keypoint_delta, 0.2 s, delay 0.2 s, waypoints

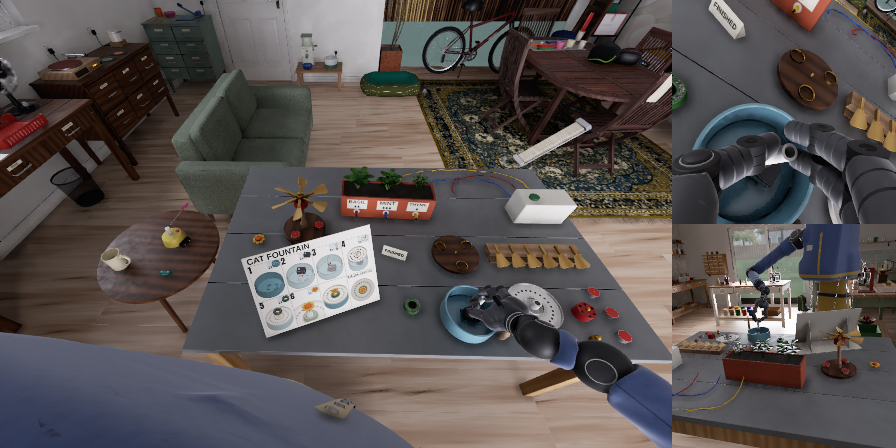R 447 777 376, 7 71 70, 87 -39 31, 5, tips 0 -15 176, 15 9 176, -15 15 178. Base. Camera 1714, 0 75 66, 100 1 0

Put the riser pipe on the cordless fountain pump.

R501513504504499501496503498t500505497i500500500m500493497 B500500500
